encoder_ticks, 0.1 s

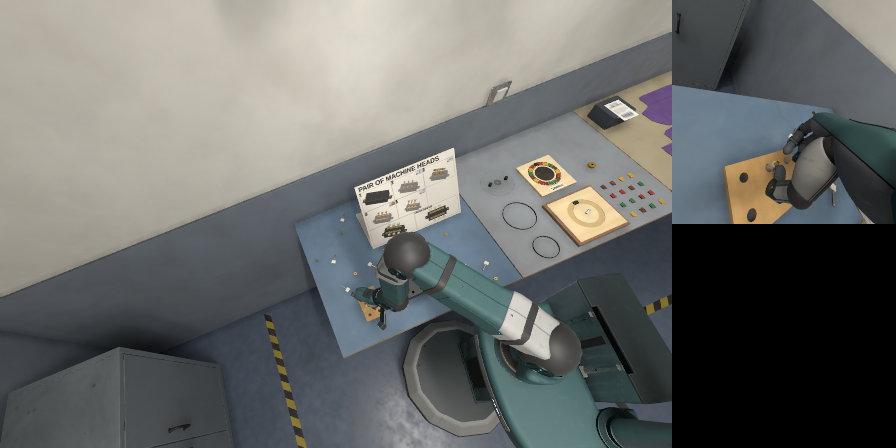R joints 38 63 121 -42 0, 418 -261 37, 0 0 -100, 79 -62 0, 11, tips 18 29 106, 18 65 108, 6 43 74. Torso joints 878. Base. Camera 409 46 1205, 6 -50 -87, -98 12 -13
2481,2767,3429,1575,2049,11,18,29,106,18,65,108,6,43,74,878,0,0,2048

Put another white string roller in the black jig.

2480,2789,3414,1567,2049,10,18,28,106,18,66,108,6,43,74,878,0,0,2048
